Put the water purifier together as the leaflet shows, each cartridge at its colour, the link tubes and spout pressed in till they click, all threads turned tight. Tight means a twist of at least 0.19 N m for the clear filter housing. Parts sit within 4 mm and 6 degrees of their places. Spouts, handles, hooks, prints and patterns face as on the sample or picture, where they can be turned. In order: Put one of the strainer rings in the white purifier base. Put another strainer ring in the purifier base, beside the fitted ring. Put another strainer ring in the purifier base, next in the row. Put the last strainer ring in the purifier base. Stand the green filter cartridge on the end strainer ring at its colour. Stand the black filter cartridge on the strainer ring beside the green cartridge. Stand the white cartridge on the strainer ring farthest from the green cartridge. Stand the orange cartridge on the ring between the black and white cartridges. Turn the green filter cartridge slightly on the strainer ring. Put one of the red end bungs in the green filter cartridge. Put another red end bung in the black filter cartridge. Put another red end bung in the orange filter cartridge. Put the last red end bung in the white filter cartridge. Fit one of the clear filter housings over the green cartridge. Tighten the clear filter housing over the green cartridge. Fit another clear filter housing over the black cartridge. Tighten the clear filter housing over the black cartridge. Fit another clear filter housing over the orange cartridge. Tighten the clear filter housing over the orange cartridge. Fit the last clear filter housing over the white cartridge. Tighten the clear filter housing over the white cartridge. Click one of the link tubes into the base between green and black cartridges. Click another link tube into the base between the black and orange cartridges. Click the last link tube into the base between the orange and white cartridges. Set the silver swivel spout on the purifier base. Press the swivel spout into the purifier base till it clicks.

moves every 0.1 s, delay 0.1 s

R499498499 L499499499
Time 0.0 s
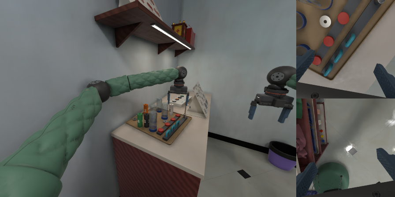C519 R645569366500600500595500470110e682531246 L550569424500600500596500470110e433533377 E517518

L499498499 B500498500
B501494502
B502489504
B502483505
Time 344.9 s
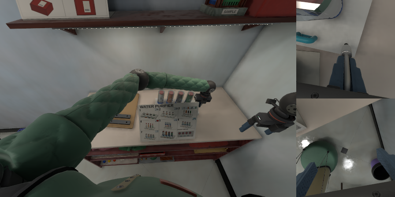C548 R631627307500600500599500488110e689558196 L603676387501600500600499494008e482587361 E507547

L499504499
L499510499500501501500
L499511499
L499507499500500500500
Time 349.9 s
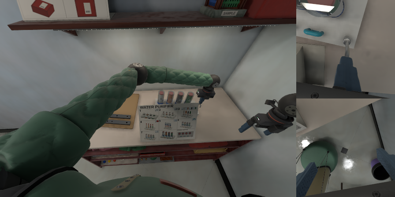C548 R631629308500600500599500488110e689558196 L603664386500600500600500493000e481580363 E507547

L499510499
L498514500
L498514501
hold
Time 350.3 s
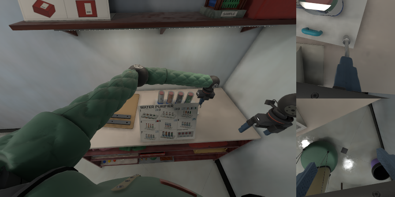C548 R632629308500600500599500488110e690558198 L604665387500600500600500493000e482582364 E507547

hold
hold
L498507499
L498500499
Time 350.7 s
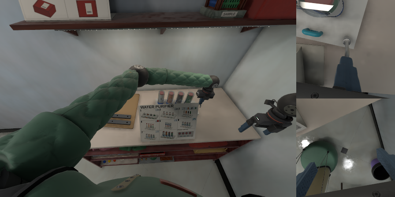C548 R632629309500600500599500488110e690558198 L604665387500600499600500493000e483582364 E507547

L498494499
L498488499e504495499
L498488498e507493499
Le508498497
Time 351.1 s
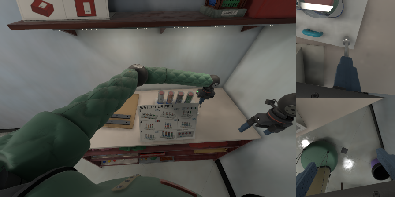C548 R631629308500600500599500488110e689558196 L603662386500600500600500493000e480578363 E507547

hold
hold
L499486500
L499472497
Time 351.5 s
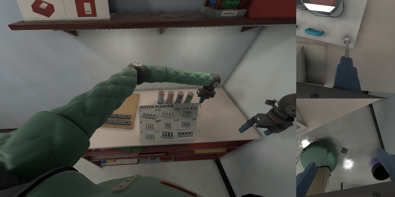C548 R631629308500600500599500488110e689558197 L603661386500600500600500493000e480578364 E507547

L498463485
L497463473e500482503
L496468470
L497478474
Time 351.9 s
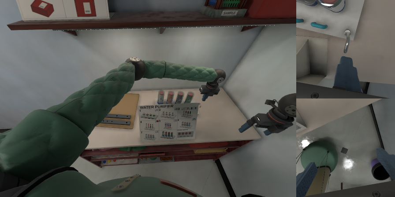C548 R631629307500600500599500488110e689558196 L602646379500600500600500493000e477569366 E507547

L498488484
hold
hold
L499499499
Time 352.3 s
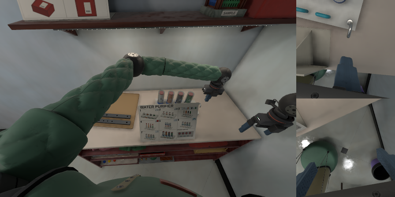C548 R632629308500600500599500488110e689558197 L602643374500600500600500493000e476568367 E507547

hold
hold
L498498498
L498498498
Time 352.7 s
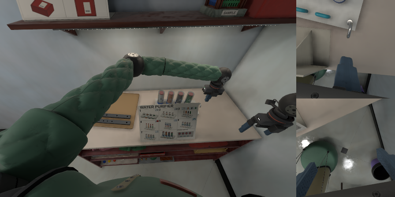C548 R631629307500600500599500488110e689558196 L602643373500600500600500493000e476568367 E507547

L498498498
hold
hold
L499498499500500500540
L499498499500500500540
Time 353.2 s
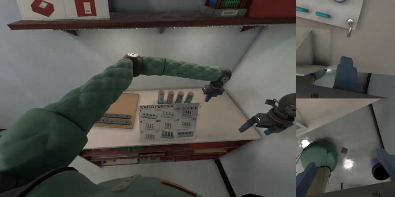C548 R631629308500600500599500488110e689558196 L602642373500600500600500493000e476568367 E507547

L499498499500500500540
L498499499500500499540
L498499499500500499540
L499498499500500500528
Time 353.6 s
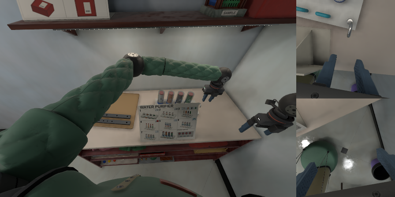C548 R631629308500600500599500488110e689558196 L602643373500600500600500493052e476568367 E507547

L499498499
hold
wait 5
L499499500
hold
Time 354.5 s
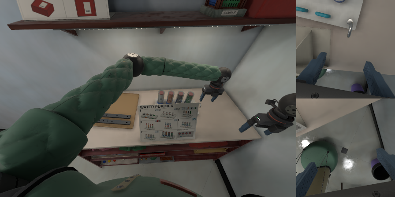C548 R631629308500600500599500488110e689558196 L602642373500600500600500493070e476568367 E507547

hold
hold
hold
hold
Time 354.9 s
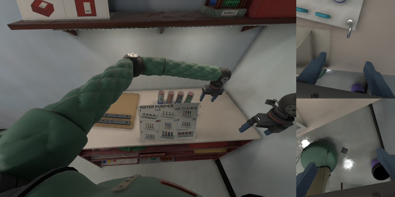C548 R631629308500600500599500488110e689558196 L602643373500600500600500493070e476568367 E507547

hold
hold
hold
hold
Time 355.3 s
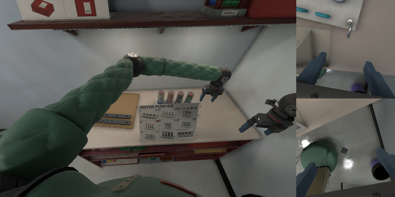C548 R631629308500600500599500488110e689558196 L602643373500600500600500493070e476568367 E507547

done
